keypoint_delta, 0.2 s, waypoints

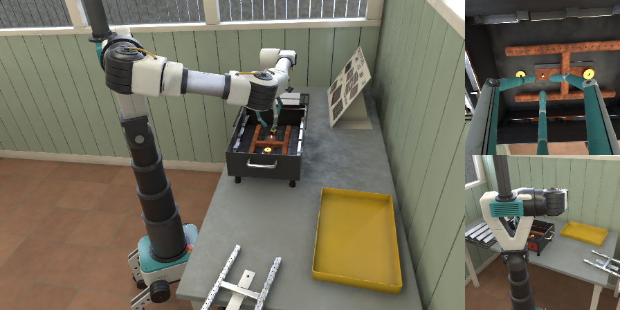R 101 771 1320, 0 100 0, -72 0 -70, 36, tips 0 -25 200, 21 12 199, -21 12 200. Base. Camera 908, -5 57 82, 100 9 0

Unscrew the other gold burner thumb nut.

R494500470520501465479500534t500500500i500500500m500500500 B500500500
